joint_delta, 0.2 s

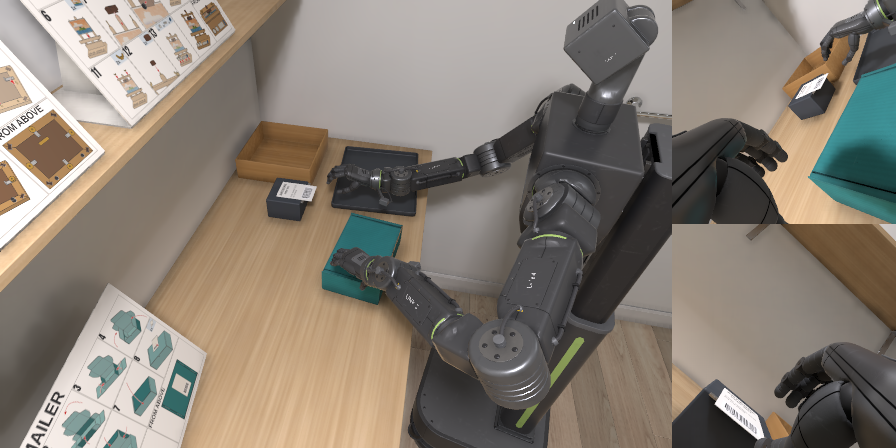R joints 25 24 -47 85 -58 -24 94, 636 -87 914, 75 20 -63, 61 16 78, 36, tips 12 15 105, 18 64 105, 3 64 105, -10 64 102, -23 66 92. L joints 32 85 -60 128 33 -20 42, 440 255 963, 26 -16 -95, -82 49 -30, 68, tips 12 1 105, 18 -79 105, 3 -79 105, -11 -80 102, -23 -81 89. Torso joints 784. Base. Camera 212 898 1763, 28 -67 -69, -92 -40 1

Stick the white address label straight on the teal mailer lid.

R532427524357346560627501t500500500i500500500m500500500r500500500l500500500 L500501500501499500501499t500500500i500500500m500500500r500501500l500501501 B500500500
